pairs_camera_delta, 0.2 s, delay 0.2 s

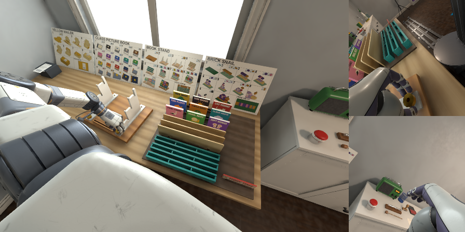R 594 190 323, 32 18 93, 50 -86 0, 96, tips 15 -12 123, 21 106 124, 4 106 125, -13 107 122, -28 104 102. L -324 85 813, 0 61 79, -94 -27 21, 27, tips 16 -25 125, 23 -68 125, 6 -67 125, -10 -40 61, -21 -39 56. Base. Head 37 52. Camera 750, 0 -61 -79

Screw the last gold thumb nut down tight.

R: position x=+0 y=+0 z=+1 rotation rx=-0.2 ry=+0.0 rz=+0.0 thumb thumb_x=+0 thumb_y=+0 thumb_z=+0 index index_x=+0 index_y=+0 index_z=+0 middle middle_x=+0 middle_y=+0 middle_z=+0 ring ring_x=+0 ring_y=+0 ring_z=+0 little little_x=+0 little_y=+0 little_z=+0 | L: position x=+0 y=+0 z=+1 rotation rx=+0.1 ry=-22.0 rz=-28.8 grip=-1 thumb thumb_x=-1 thumb_y=-2 thumb_z=+0 index index_x=+1 index_y=+2 index_z=+0 middle middle_x=+0 middle_y=+1 middle_z=+1 ring ring_x=+0 ring_y=-1 ring_z=+4 little little_x=+0 little_y=+0 little_z=+3 | base forward=+0 left=+0 turn_left=+0.0
